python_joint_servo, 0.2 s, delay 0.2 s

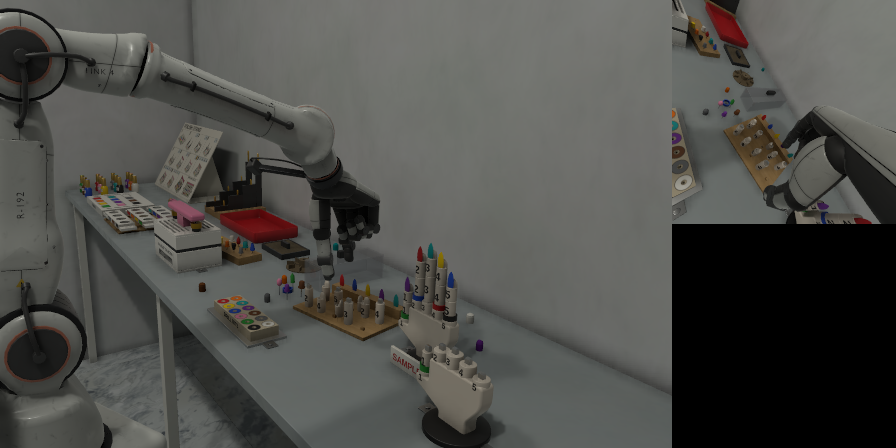R joints 25 -3 114 18 43 -65, 578 -159 152, 4 -8 -100, 99 15 3, 52, tips 22 15 177, 22 114 178, 9 62 106, -14 57 94, -31 56 84. Torso joints 353. Base. Camera -328 -705 508, 82 50 -26, 53 -85 2
arm.servo_j([0.440, -0.053, 1.987, 0.307, 0.748, -1.131])
arm.gripper.move(0.052)
arm.move_thumb(0.022, 0.015, 0.177)
arm.move_index(0.022, 0.114, 0.178)
arm.move_middle(0.009, 0.062, 0.106)
arm.move_ring(-0.014, 0.057, 0.094)
arm.move_little(-0.031, 0.056, 0.084)
torso.move(0.353)
base.move(0.000, 0.000, 0.000)

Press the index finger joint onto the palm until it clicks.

arm.servo_j([0.256, 0.039, 1.933, 0.312, 0.679, -0.944])
arm.gripper.move(0.028)
arm.move_thumb(0.022, 0.031, 0.177)
arm.move_index(0.022, 0.094, 0.178)
arm.move_middle(0.008, 0.061, 0.105)
